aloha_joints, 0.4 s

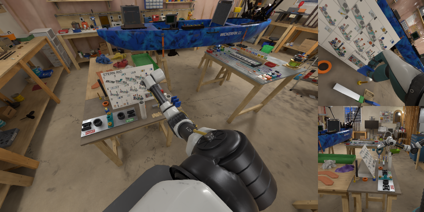R joints 34 25 77 5 -71 10, 593 -479 1021, 4 -18 -98, 94 -32 10, 3, tips 15 37 124, 24 55 125, 7 55 126, -10 42 56, -22 42 51. Torso joints 444. Base. Head -41 47. Camera 53 -58 1546, 51 -45 -73, -66 -75 0
[0.593, 0.435, 1.339, 0.094, -1.241, 0.169, 0.03, 0.015, 0.037, 0.124, 0.024, 0.055, 0.125, 0.007, 0.055, 0.126, -0.010, 0.042, 0.056, -0.022, 0.042, 0.051, 0.444, 0.000, 0.000, 0.000, -0.720, 0.817]

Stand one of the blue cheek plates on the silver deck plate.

[0.573, 0.146, 1.387, -0.213, -1.323, 0.238, 0.00, 0.017, 0.054, 0.118, 0.022, 0.046, 0.122, 0.006, 0.047, 0.121, -0.011, 0.042, 0.057, -0.022, 0.042, 0.051, 0.444, 0.000, 0.000, 0.000, -0.717, 0.818]
